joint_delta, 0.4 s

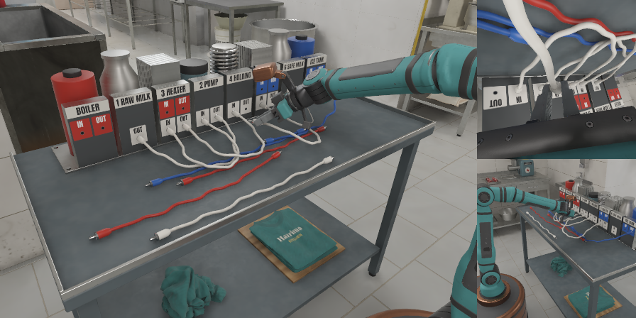R joints -17 1 111 58 40 -80, 701 328 94, 39 69 -60, -87 50 1, 16. Camera -300 641 568, 84 -21 -51, -23 -97 2

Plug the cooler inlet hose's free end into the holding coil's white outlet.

R485532472334302797484
